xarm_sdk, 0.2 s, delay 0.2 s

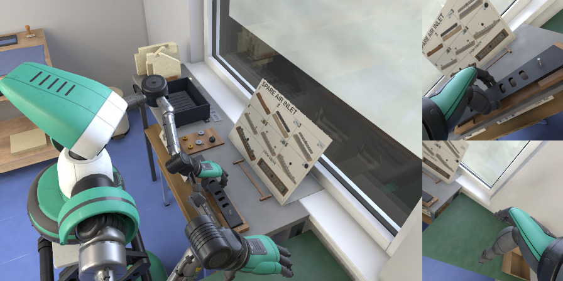R 330 -498 333, 0 0 -100, 100 0 0, 96, tips 15 -12 123, 21 106 124, 4 106 125, -13 107 122, -28 104 102. L 447 -38 39, 14 5 -99, -99 -4 -14, 39, tips 14 -19 125, 23 -74 125, 5 -74 125, -11 -43 56, -22 -41 51. Base. Camera 122 -771 981, 29 69 -67, 92 -39 0
right.set_servo_cartesian([329.7, -497.6, 332.6, -179.9, 0.0, 90.0])
right.set_gripper_position(850)
right.move_thumb(14.9, -12.0, 123.1)
right.move_index(21.1, 105.6, 124.2)
right.move_middle(3.9, 106.3, 125.3)
right.move_ring(-12.6, 106.7, 121.6)
right.move_little(-28.2, 104.3, 102.2)
left.set_servo_cartesian([447.3, -38.5, 38.7, -171.8, 2.7, -87.0])
left.set_gripper_position(349)
left.move_thumb(13.6, -19.3, 124.5)
left.move_index(22.8, -73.5, 125.4)
left.move_middle(5.3, -74.0, 125.1)
left.move_ring(-10.5, -43.0, 56.1)
left.move_little(-21.9, -41.5, 50.8)
base.move(0.0, 0.0, 0.0)

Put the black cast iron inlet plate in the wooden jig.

right.set_servo_cartesian([328.7, -497.8, 332.9, -180.0, 0.0, 89.9])
left.set_servo_cartesian([447.5, -41.4, 40.3, -171.9, 1.7, -86.9])
left.set_gripper_position(217)
left.move_thumb(17.9, -62.4, 107.6)
left.move_index(20.9, -49.7, 118.3)
left.move_middle(5.1, -52.9, 116.9)
left.move_ring(-10.7, -43.2, 56.0)
left.move_little(-21.5, -41.5, 50.8)
